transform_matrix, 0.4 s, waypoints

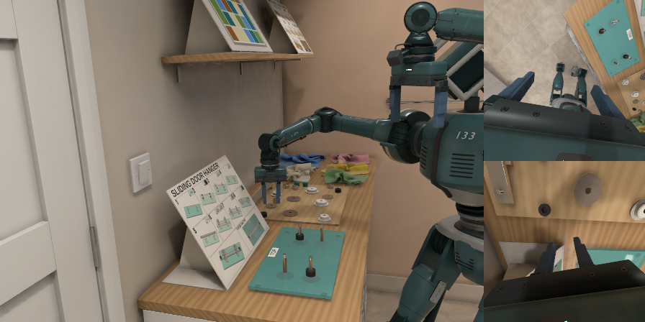R 452 -433 93, 0 1 -100, -90 44 0, 36. L 389 148 434, 0 0 -100, 0 -100 0, 110. Base. Camera 1085 823 570, -38 -90 -23, -92 40 -5
right matrix: -0.440 -0.898 0.002 0.452 -0.898 0.440 0.010 -0.433 -0.010 0.003 -1.000 0.093; gripper: 0.036
left matrix: 1.000 0.001 0.000 0.389 0.001 -1.000 -0.001 0.148 0.000 0.001 -1.000 0.434; gripper: 0.110
base: 0.000 0.000 0.000

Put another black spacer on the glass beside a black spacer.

right matrix: -0.418 -0.909 0.007 0.453 -0.909 0.418 0.010 -0.502 -0.012 -0.003 -1.000 0.085
left matrix: 1.000 0.001 0.001 0.389 0.001 -1.000 -0.001 0.148 0.001 0.001 -1.000 0.434
